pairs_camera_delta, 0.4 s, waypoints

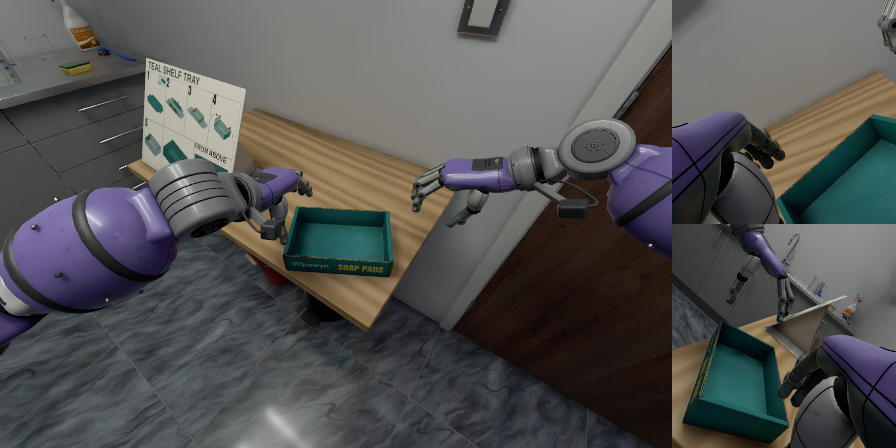R 184 -20 488, -24 57 79, -88 -47 7, 52, tips 15 13 124, 21 81 125, 4 81 125, -13 81 122. L -77 -19 498, 15 48 87, -33 85 -41, 92, tips 15 7 124, 21 -101 125, 4 -100 125, -13 -101 122. Base. Head 0 46. Camera 476, 0 -69 -72

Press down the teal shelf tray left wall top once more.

R: position x=+24 y=+1 z=-19 rotation rx=+1.6 ry=+2.2 rz=+10.4 grip=+23 thumb thumb_x=+0 thumb_y=-12 thumb_z=+0 index index_x=+0 index_y=+11 index_z=+0 middle middle_x=+0 middle_y=+11 middle_z=+0 ring ring_x=+0 ring_y=+11 ring_z=+0 | L: position x=-55 y=-26 z=+10 rotation rx=+7.0 ry=+3.1 rz=+3.4 grip=+4 thumb thumb_x=+0 thumb_y=+2 thumb_z=+0 index index_x=+0 index_y=-2 index_z=+0 middle middle_x=+0 middle_y=-2 middle_z=+0 ring ring_x=+0 ring_y=-2 ring_z=+0 | base forward=+0 left=+0 turn_left=+0.0
